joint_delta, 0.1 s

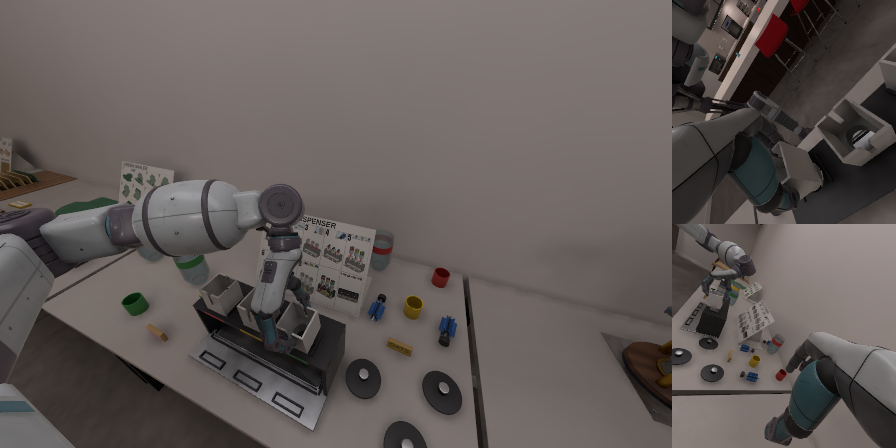R joints 126 91 -97 111 -51 57 130, 577 -421 364, 13 22 -97, 49 83 26, 60, tips 21 3 153, 21 112 154, 8 55 93. L joints 90 68 -70 129 118 -95 -126, 425 230 233, 10 -34 -93, 99 -1 11, 61, tips 21 -16 153, 30 -96 155, 6 -97 154. Torso joints 480. Base. Camera 197 35 682, 76 33 -56, 39 -92 0

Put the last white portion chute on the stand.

R500500500500500500500501t500500500i500501500m500500499 L499480495466525476502485t502480497i500513498m500507498 B500500500
